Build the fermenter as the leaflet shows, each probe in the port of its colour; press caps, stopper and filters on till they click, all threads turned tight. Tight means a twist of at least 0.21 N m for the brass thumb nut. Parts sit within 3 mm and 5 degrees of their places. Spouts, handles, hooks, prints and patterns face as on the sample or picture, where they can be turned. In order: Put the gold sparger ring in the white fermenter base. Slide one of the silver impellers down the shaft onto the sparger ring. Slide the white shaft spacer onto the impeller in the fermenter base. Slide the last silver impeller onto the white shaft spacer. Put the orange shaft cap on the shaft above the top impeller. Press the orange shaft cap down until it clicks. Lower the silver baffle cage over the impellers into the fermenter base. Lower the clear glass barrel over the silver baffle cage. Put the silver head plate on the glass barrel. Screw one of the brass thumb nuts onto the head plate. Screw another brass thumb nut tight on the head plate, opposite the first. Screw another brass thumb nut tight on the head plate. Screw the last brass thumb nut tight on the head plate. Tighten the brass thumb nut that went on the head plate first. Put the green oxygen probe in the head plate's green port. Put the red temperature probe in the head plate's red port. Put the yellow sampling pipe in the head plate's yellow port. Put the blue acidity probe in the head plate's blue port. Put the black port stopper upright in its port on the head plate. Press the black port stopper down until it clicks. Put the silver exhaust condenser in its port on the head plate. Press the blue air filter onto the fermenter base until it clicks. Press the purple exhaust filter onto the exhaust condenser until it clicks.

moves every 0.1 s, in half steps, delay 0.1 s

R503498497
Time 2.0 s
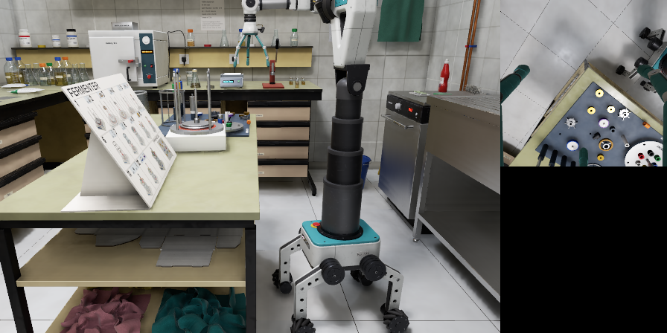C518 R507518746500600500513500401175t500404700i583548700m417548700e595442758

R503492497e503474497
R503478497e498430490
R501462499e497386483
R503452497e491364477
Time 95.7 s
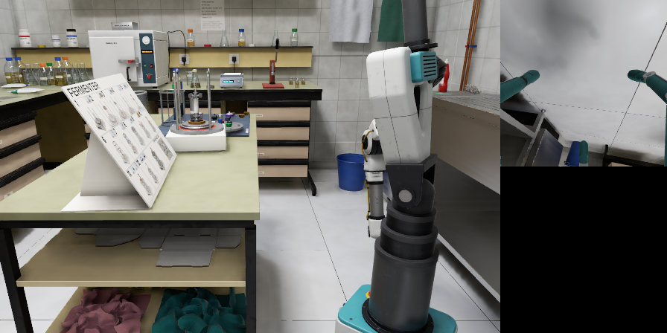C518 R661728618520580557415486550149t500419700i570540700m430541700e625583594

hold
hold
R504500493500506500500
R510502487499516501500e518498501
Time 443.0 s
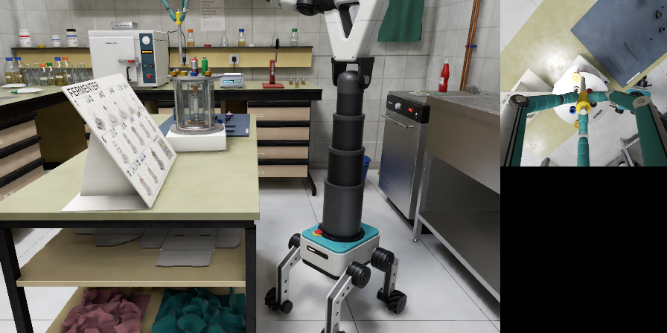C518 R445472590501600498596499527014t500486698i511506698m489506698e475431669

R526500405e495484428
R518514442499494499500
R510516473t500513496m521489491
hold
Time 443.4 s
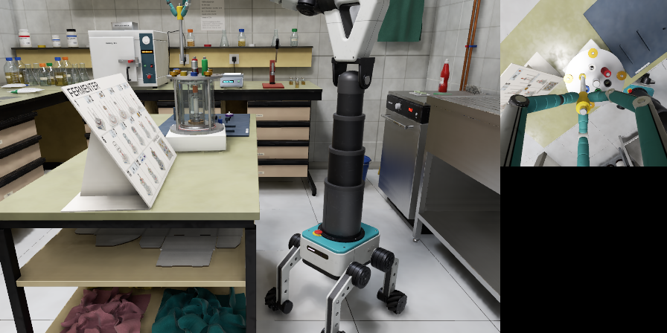C518 R449471572501600498595499532014t500486698i511506698m489506698e474425654

R504500499499500501500
hold
hold
hold
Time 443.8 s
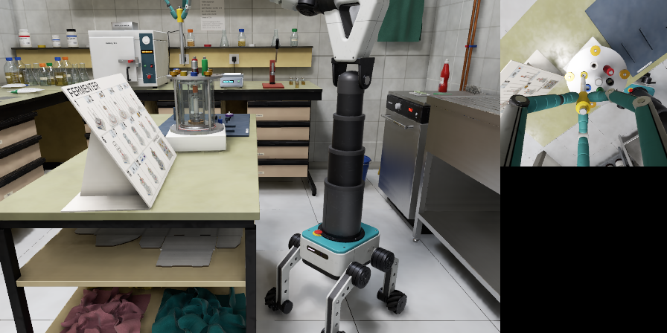C518 R449473571502600498594499533014t500486698i511506698m489506698e474426654

hold
hold
R504498501
hold
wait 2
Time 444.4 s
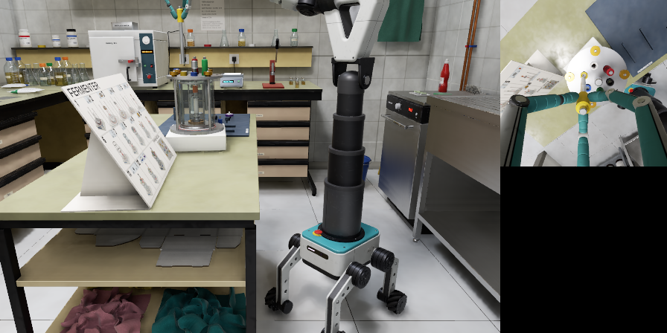C518 R449473571501600498595500533014t500486698i511506698m489506698e474426654

hold
R503506500501500501500
R503514500
R504524501504500501500
R504526501
R506526500
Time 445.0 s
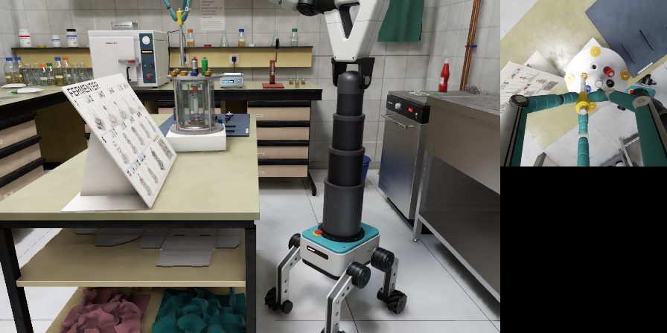C518 R449475571501600499595500533014t500486698i511506698m489506698e474427654

R504524499
R504520499t500512496i480488490m521489490
R503516500
R503510500
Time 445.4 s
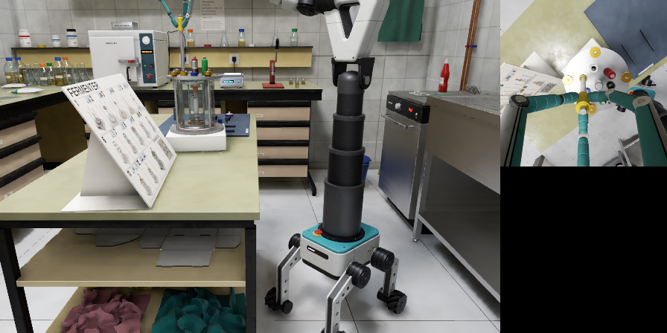C518 R449480572501600500594499533014t500486698i512506698m489506698e473429654

hold
R503504500
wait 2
R503514500t500519494i472486487m527486487
R503528500t500521493i470485486m529484486
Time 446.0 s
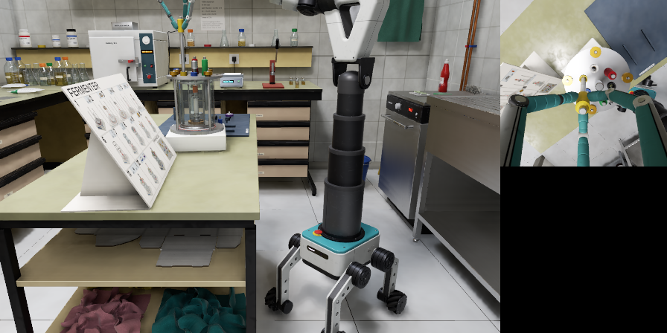C518 R449481571501600500594500533014t500485698i512505697m489505697e473429655

R503550500500500500500i470484485m529484485
R501568501
R501580501
R501584501
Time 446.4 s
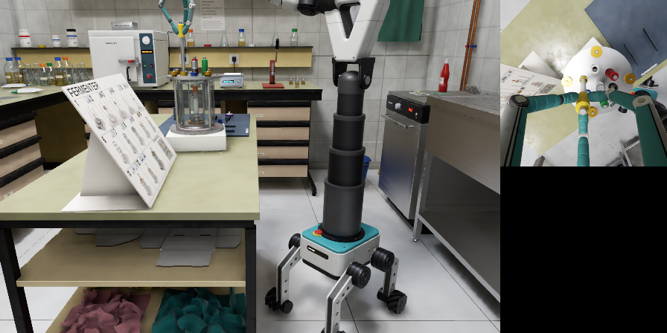C518 R449486571500600499594500533013t500486698i512505697m490506697e473432656

R503588500
R503586500
R503584503
R503578503
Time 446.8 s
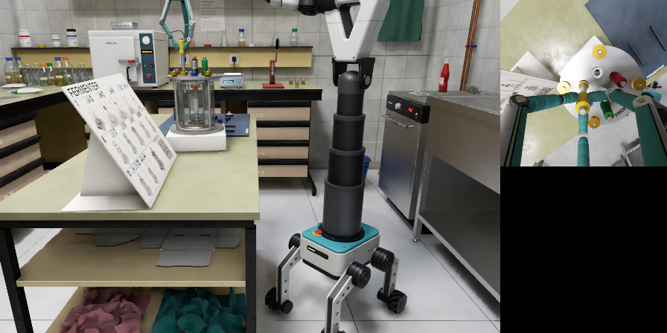C518 R449498571500600499594500533013t500486698i512505697m490505697e472437657

R503566503e499520510
R504552501e499518507
R503540500e499514504
R503532500e499514501
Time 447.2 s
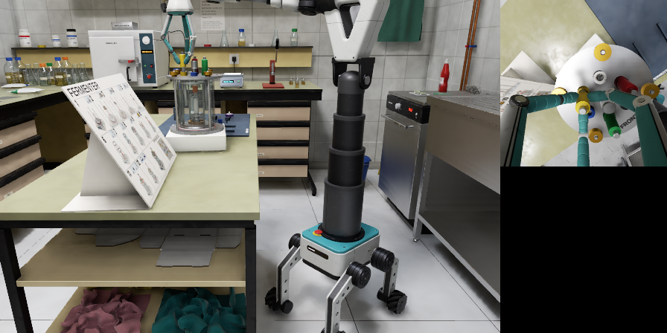C518 R449508571501600499594500533013t500486698i512505697m490505697e471440658

R501524501
hold
hold
hold
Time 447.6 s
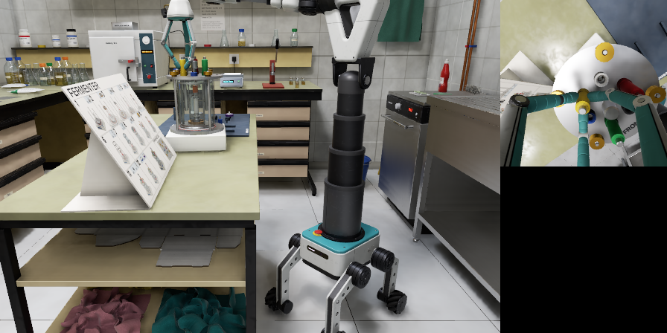C518 R449512571501600499594500533013t500486698i512506697m490506697e471442658

R503502500
R503498500t500515495i477488490m522487490
Rt500505498i492496497m508495497
Rt500499500i501500500m499500500
Rt500499500i501501500m499501500
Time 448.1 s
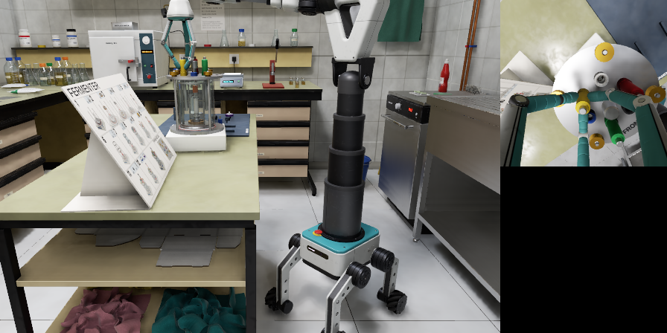C518 R449512571501600499594500533015t500485698i513506697m489506698e471441658

Rt500498500i501501500m499501500
Rt500498500i501501500m499501500
R504498501
Rt500500499
Rt500501500
hold
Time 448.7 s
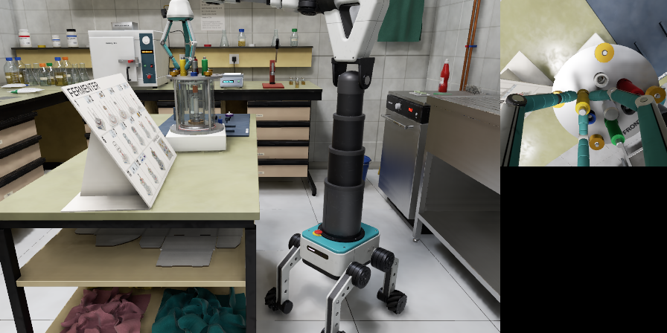C518 R449512572501600499594500533020t500483697i514507698m486508698e471442658

hold
R503484500
R503466500t500499500i501500500m499500500
R503436503
R502416513500498500500
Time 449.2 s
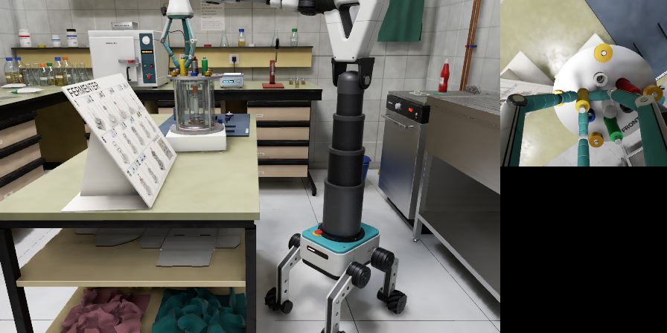C518 R449509572501600499594499533020t500483698i515507698m486508698e471441658

R494426550500492500500t500498500i502502500m497502500
R486452592500488500500t500497501i503502501m496503501
R478484632500482500500t500497501i503503501m496503501
R474506653500480500500t500497501i503502501
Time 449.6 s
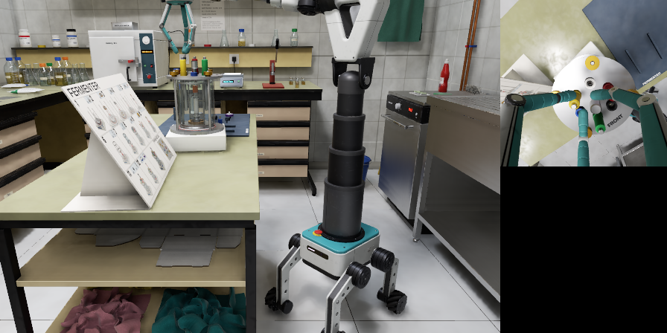C518 R448499580501600499593500537027t500480698i517509698m483510699e473438663

R471520662500478500500i502502501m498501501
R471526662500476500500e549522631
R471526662501476501500e553522621
R473524660501476501500
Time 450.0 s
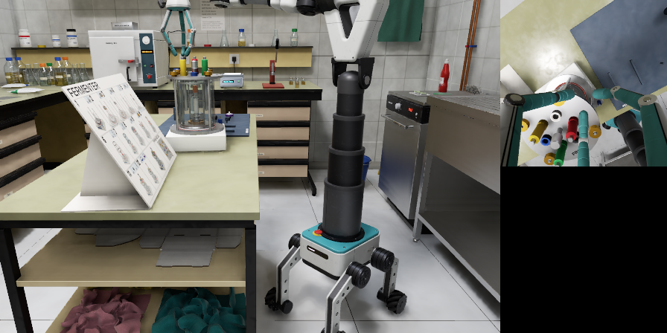C518 R442502606501600499588500548032t500478699i520511699m480511700e479442684

R473524660501478501500
R471526662503478500500
R471526662501478499500
R473526663500476500500
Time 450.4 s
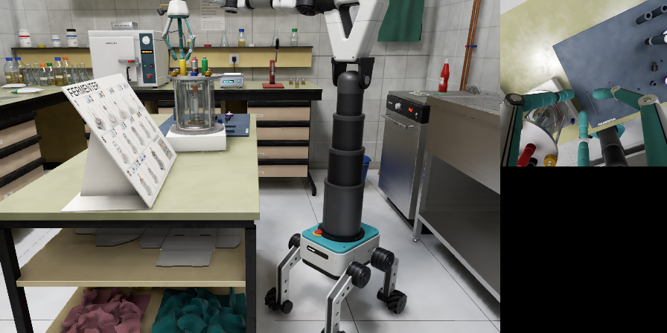C518 R437507633500600499581500559032t500478699i520511699m480511700e488446702

R473526663500476500500
R473526663501476501500
R471526662501478501500
R470526660501478501500
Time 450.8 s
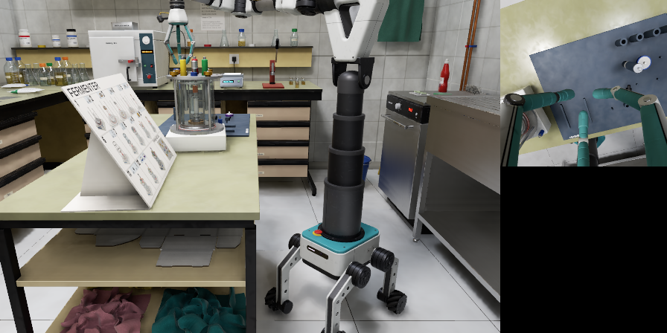C518 R433511659501600499572500569032t500478699i520511699m480511700e499450715

R471526662501478501500
R473528663501476501500
R473528663501476501500
R473530660501476501500
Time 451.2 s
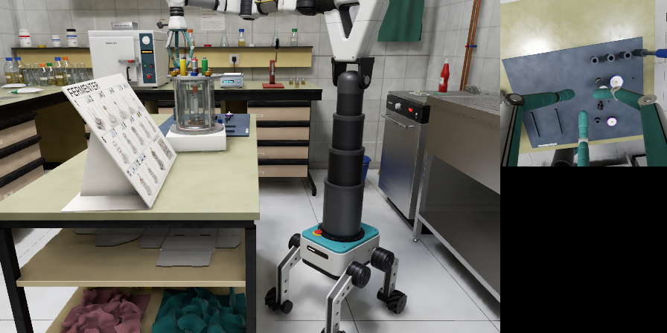C518 R427516686501600499563500578032t500478699i520511699m480511700e508452723

R470530660501478501500
R473532657501478501500
R475532649501478501500
R479530633501480501500
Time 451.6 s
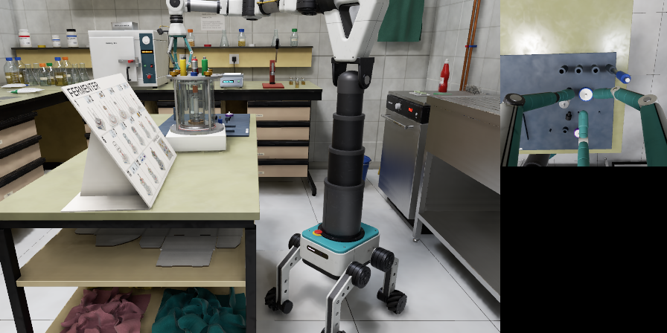C518 R422522712501600499553500585032t500478699i520511699m480511700e511452725

R483526601503484503500
R490520568
R496512535
R502504513501498501500
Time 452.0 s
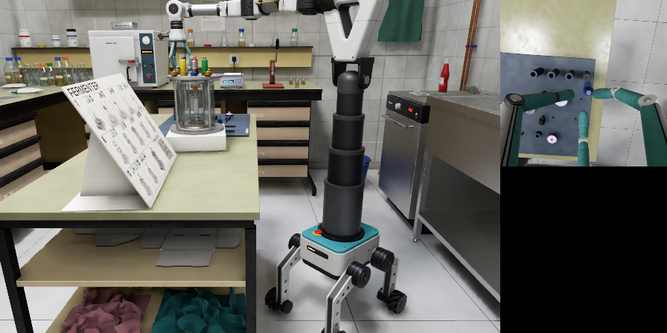C518 R419527728501600500545500589032t500478699i520511699m480511700e510452724

hold
hold
hold
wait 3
R504496496
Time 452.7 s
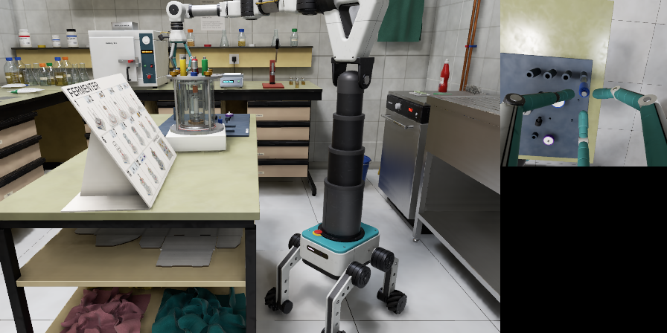C518 R419527730500600500545500589032t500478699i520511699m480511700e510452724

hold
hold
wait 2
R503508500
R504520501500498500500
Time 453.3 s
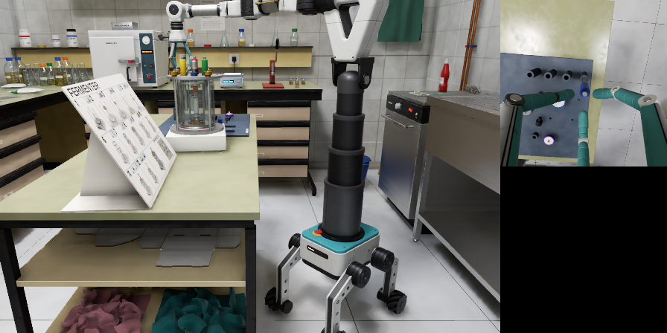C518 R419527729500600500545500589032t500478699i520511699m480511700e510452724

R504538501
R504550501
R503556500
R504554499
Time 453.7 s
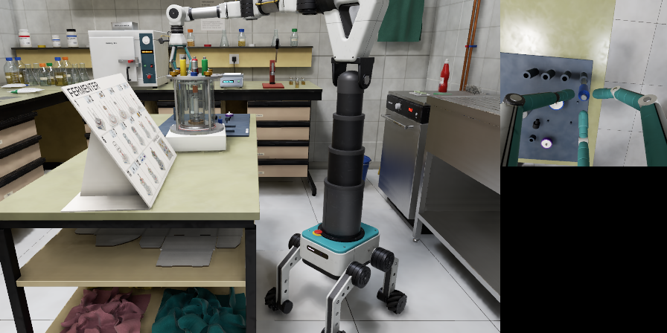C518 R419532730500600500544500590032t500478699i520511699m480511700e509452724

R504542499
R506530500
R506516500
hold
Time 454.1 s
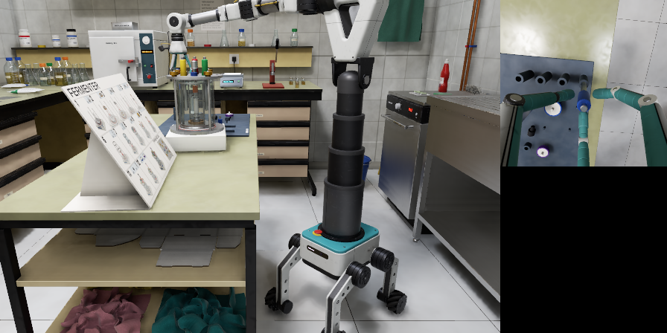C518 R419541730500600500544500590032t500478699i520511699m480511700e508452723

hold
Rt500502500i498499500m503499500
R506496497t500507500i493496500m508496500
Rt500501500i498499500m503499499
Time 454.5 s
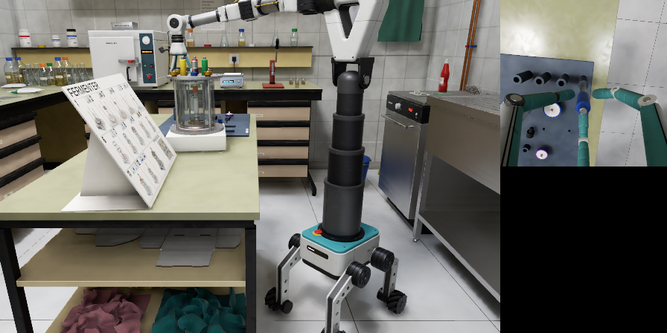C518 R419542730500600500544500590030t500479699i519511699m482511700e508453723

Rt500507498i490494497m510494496
Rt500502500i498499500m503498500
Rt500503501i497498501
Rt500501500i497499500m502499500
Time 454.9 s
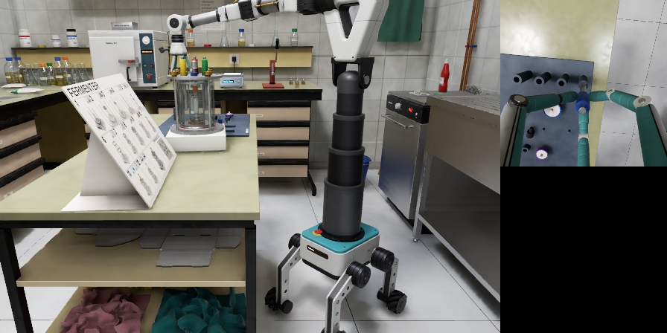C518 R419542730500600500544500590018t500484699i513508699m488507699e508453723

Rt500508497i487493495m512493495
Rt500515494i479488490m520488490
Rt500516494i478487490m521488490
Ri480488490
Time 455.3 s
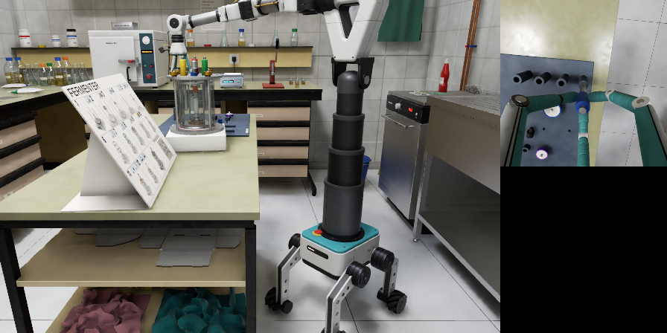C518 R419542730500600500544500590014t500485698i511507698m489506698e508453723

hold
hold
R506482497i480488491
R506466497
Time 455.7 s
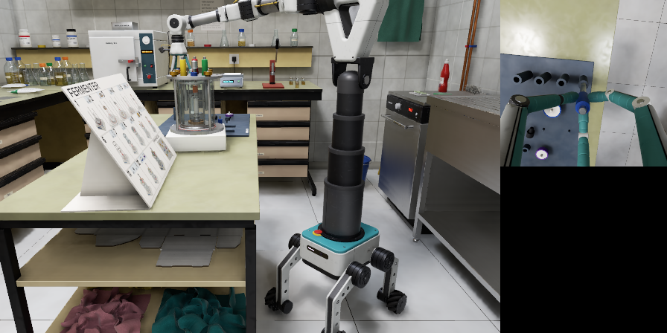C518 R419542730500600500544500590014t500485698i511507698m489506698e508453723

R504438499
R504416499
R504400499
R504392493
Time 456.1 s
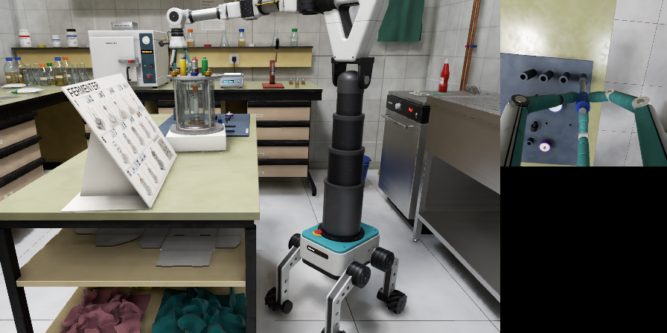C518 R419533730500600500544500590014t500485698i511507698m489506698e509452724

R505382477
R504376456t500514495m521489490
R504384418
R504400384
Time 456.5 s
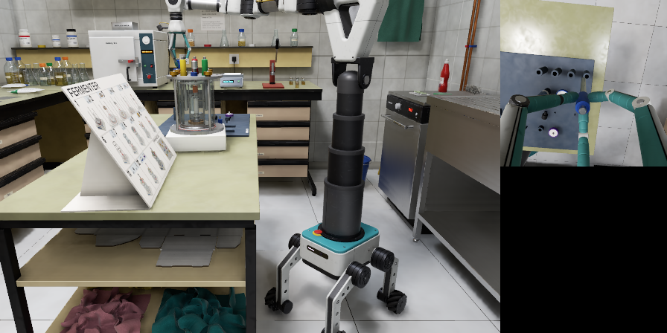C518 R419514726500600500544500590014t500485698i511507698m489506698e510450724

R505422357
R506436344
R510444340499498499500
R515448339
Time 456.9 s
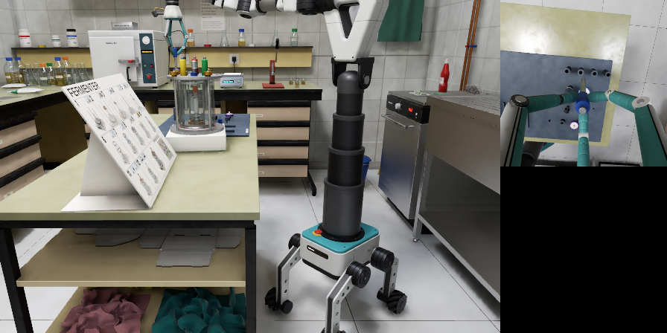C518 R419502704500600500544500590014t500485698i511506698m489506698e506449721

R518448339
R522448340
R526448341
R530448340
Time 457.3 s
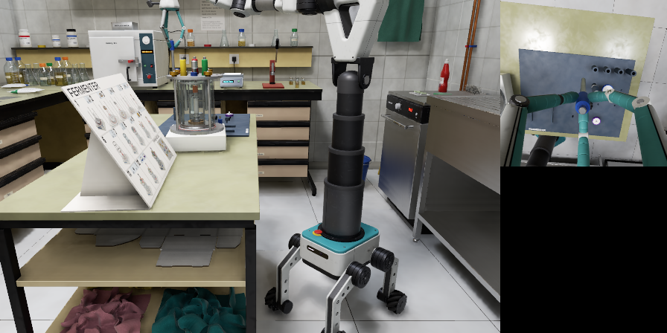C518 R421494678500600500543500590014t500485698i511506698m489506698e499448715

R535450341
R537450341500498500500
R540450344e454472433
R544448345m521490490e455468431
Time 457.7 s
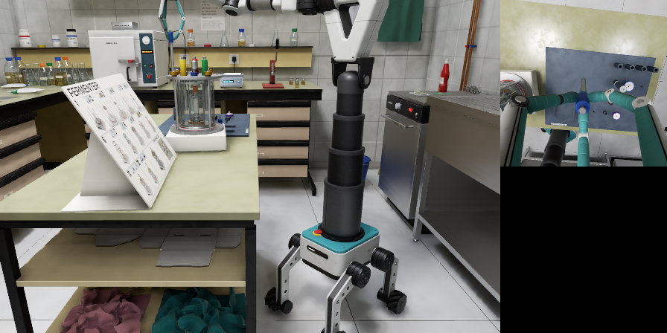C518 R425486652500600500543500590014t500485698i511506698m489506698e491447706

R549448347e457466427
R552450347e456472419
R554452346e459464413
R557450346e469446417
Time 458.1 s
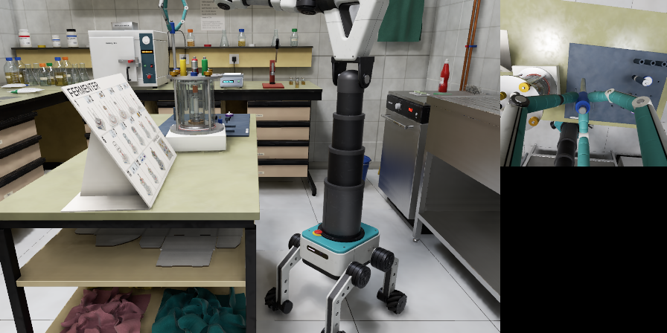C518 R432479627500600500542500591014t500485698i511506698m490506698e483442693

R563448349e476430415
R567448351e482424413
R570450353e487426410
R571454355e492428405
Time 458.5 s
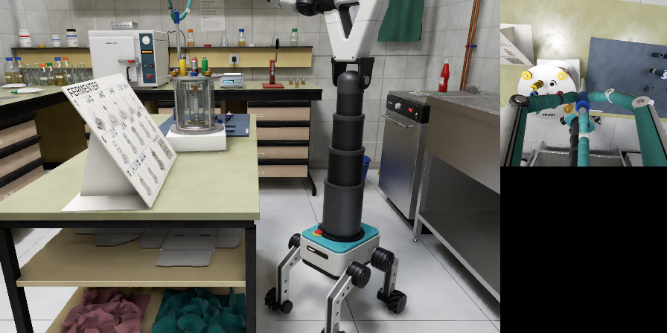C518 R442471602500600500542500591014t500485698i511506698m490506698e478432678

R574458355500498500500e494440400
R574466358e496454395
R569496372e494478408
R555528395
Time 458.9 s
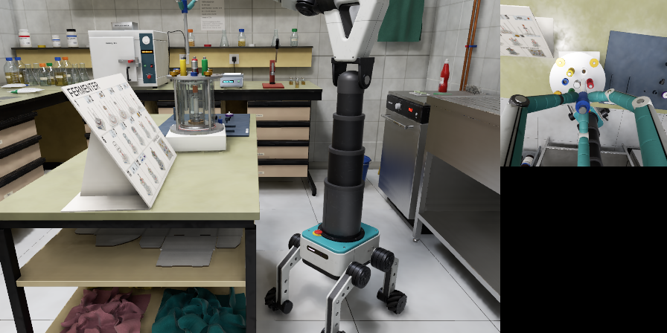C518 R453465578500600501542499591014t500485698i511506698m490506698e476421661

R537546433
R521546467497500500500
R510530490
hold
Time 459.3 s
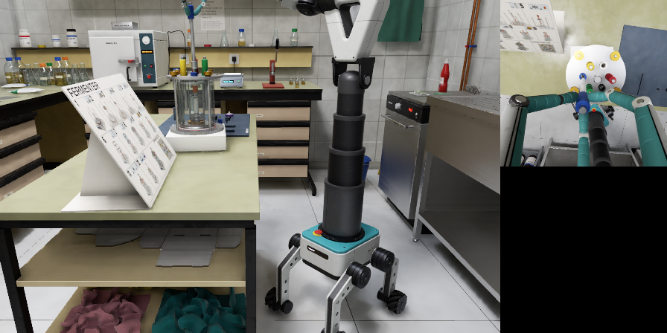C518 R458471567500600501542499591014t500485698i511506698m490506698e475421651

hold
hold
hold
hold
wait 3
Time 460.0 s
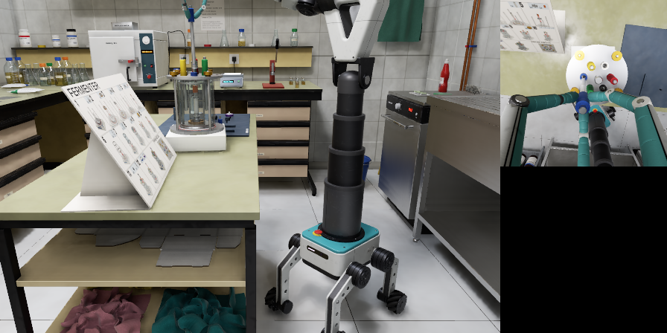C518 R458473567500600500542500591014t500485698i511506698m490506698e475422652

R504506501500500503500
R506514503
R506524503
R506526503499500501500
R506526500
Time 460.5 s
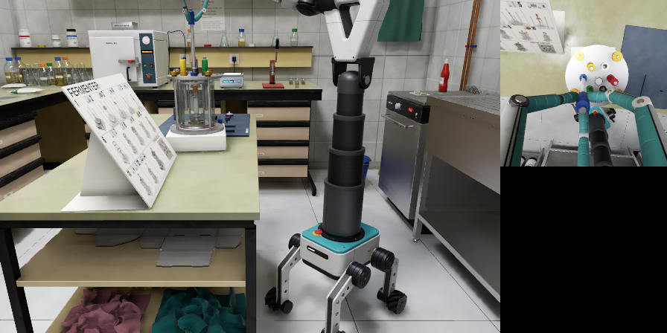C518 R458476567499600500542501591014t500485698i511506698m490506698e475423653

R504524499
R503520500
R503516500
R503510500
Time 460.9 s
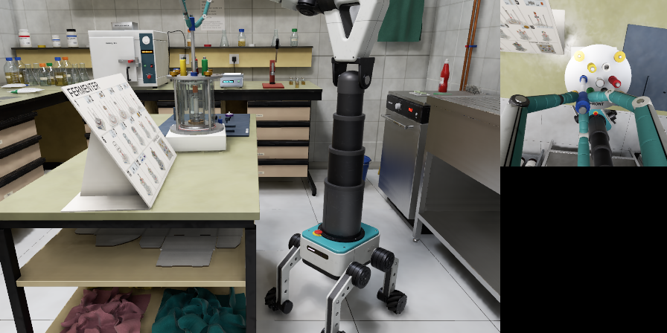C518 R458480567499600499542501591014t500485698i511506698m490506698e474425654

hold
hold
hold
R503516500t500520492i473483486m528486486
R503530500t500521492i471482485m530485485
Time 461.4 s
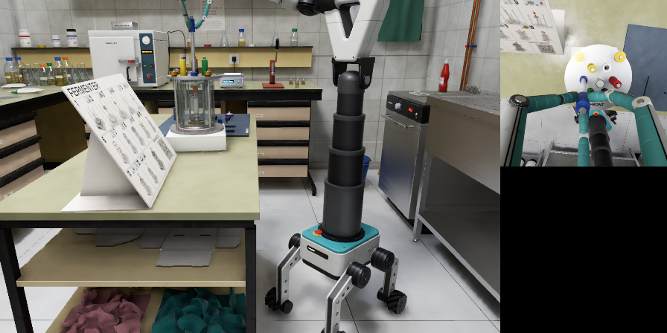C518 R458480567499600499542501591013t500485698i511506698m490506697e474425654

R503550500i470482485m530484485
R503568500
R503580500
R503586500
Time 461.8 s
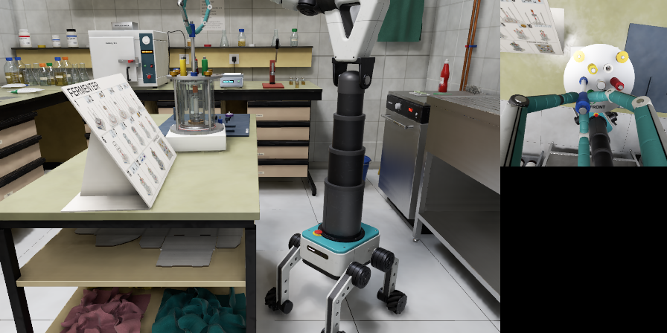C518 R459486567499600499542502591013t500486697i511506698m490506697e473428654

R504588501e494530509
R503586500e494532509
R503582500e494532506
R503576500e494534506
